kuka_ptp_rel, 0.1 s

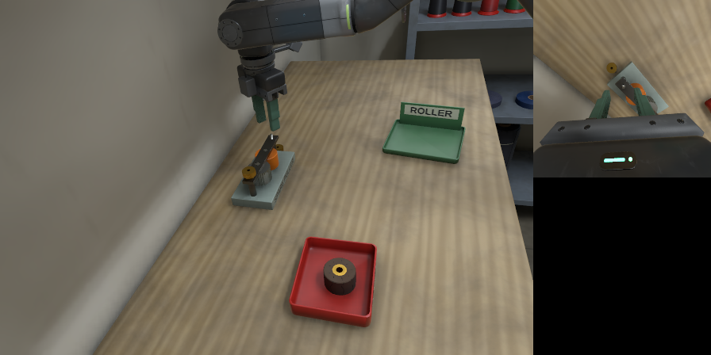R joints -1 62 33 0 85 -54, 773 -49 115, 0 0 -100, -82 57 0, 42. Torso joints 415. Base. Camera 461 625 526, 36 -71 -61, -93 -35 -14

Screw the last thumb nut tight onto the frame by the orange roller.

PTP_REL {A1 0.57, A2 0.22, A3 -0.22, A4 0.03, A5 0.02, A6 -4.87}
